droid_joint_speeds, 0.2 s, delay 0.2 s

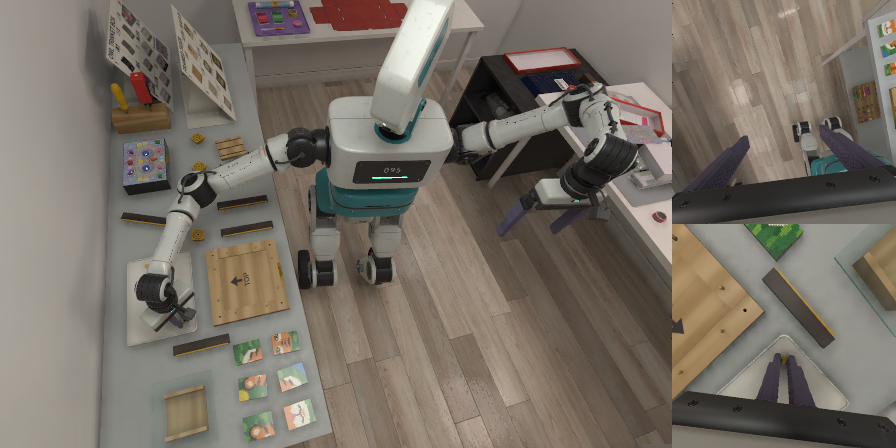R joints 27 70 -18 73 -110 94 -59, 412 -601 18, 0 0 -100, 75 -66 0, 13. L joints -18 140 49 88 139 -106 35, 379 276 425, 0 0 -100, 0 -100 0, 128. Torso joints 308. Base. Camera 756 -298 1121, -50 14 -85, 11 99 10

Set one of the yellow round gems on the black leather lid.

[-0.05, 0.37, 0.17, 0.24, 0.32, 0.24, 0.05, 0.92, 0.00, 0.00, 0.00, 0.00, 0.00, 0.00, 0.00, 0.00, 0.000, 0.000, 0.000, 0.00]
